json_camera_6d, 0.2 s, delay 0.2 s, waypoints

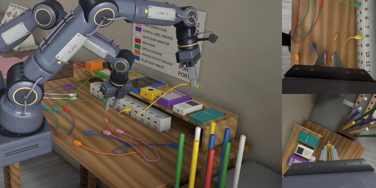R 182 -38 1295, 19 95 26, -34 31 -89, 11. L -120 48 1505, -26 75 61, 82 -17 55, 29. Base. Camera 696, 5 -93 -35
{"right": {"position": [0.182, -0.038, 1.295], "rotation": [0.920, -0.078, -0.383, -0.342, 0.315, -0.886], "gripper": 0.011}, "left": {"position": [-0.120, 0.048, 1.505], "rotation": [-0.514, -0.644, 0.566, 0.817, -0.166, 0.553], "gripper": 0.029}, "base": [0.000, 0.000, 0.000]}

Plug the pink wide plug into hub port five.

{"right": {"position": [0.181, -0.039, 1.296], "rotation": [0.921, -0.083, -0.382, -0.339, 0.314, -0.887], "gripper": 0.000}, "left": {"position": [-0.115, 0.100, 1.486], "rotation": [-0.684, -0.600, 0.415, 0.648, -0.239, 0.723], "gripper": 0.029}, "base": [0.000, 0.000, 0.000]}
